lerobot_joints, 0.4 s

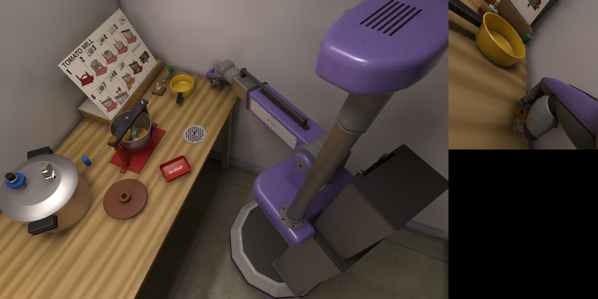R joints 0 84 95 -8 -45 -9, 737 -10 16, 4 -23 -97, 99 15 0, 22, tips 14 28 121, 24 64 123, 6 66 122, -8 29 72, -16 30 62. Torso joints 600. Base. Camera -187 559 1069, 45 -31 -84, -55 -84 2
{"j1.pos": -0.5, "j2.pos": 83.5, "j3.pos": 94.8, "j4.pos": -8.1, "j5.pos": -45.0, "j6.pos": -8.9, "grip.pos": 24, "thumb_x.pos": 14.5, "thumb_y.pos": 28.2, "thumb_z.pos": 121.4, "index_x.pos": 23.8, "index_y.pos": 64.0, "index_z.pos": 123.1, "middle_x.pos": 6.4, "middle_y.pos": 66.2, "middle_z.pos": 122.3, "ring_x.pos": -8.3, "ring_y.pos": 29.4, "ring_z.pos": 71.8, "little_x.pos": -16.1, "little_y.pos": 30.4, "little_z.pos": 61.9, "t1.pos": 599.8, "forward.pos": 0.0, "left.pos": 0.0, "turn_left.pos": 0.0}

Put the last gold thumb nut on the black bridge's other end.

{"j1.pos": -0.5, "j2.pos": 86.1, "j3.pos": 92.7, "j4.pos": -7.8, "j5.pos": -47.6, "j6.pos": -9.4, "grip.pos": 8, "thumb_x.pos": 16.9, "thumb_y.pos": 45.6, "thumb_z.pos": 115.8, "index_x.pos": 22.0, "index_y.pos": 53.6, "index_z.pos": 121.1, "middle_x.pos": 6.2, "middle_y.pos": 59.1, "middle_z.pos": 119.8, "ring_x.pos": -8.2, "ring_y.pos": 28.3, "ring_z.pos": 65.7, "little_x.pos": -16.2, "little_y.pos": 30.2, "little_z.pos": 57.7, "t1.pos": 599.8, "forward.pos": -0.1, "left.pos": 0.0, "turn_left.pos": 0.0}
